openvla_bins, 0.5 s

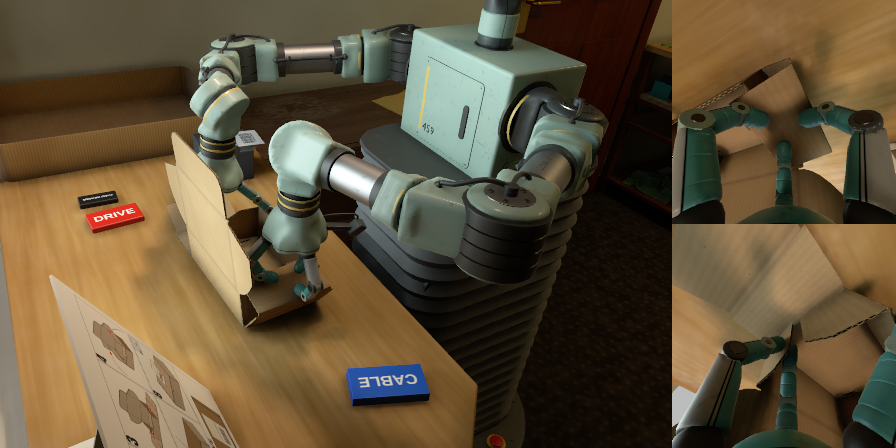R -225 5 1042, -16 85 50, 75 43 -50, 71, tips 0 -7 144, 103 56 122, 2 7 141. L -72 92 892, -12 79 60, 58 55 -60, 36, tips 0 26 132, 23 -13 129, -23 -13 130. Base. Camera 1482, 6 -83 -55

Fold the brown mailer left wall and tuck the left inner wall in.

128 128 128 128 128 128 130 128 128 128 128 128 128 128 128 128 128 126 126 128 128 128 58 128 129 129 129 127 129 127 127 129 128 128 128
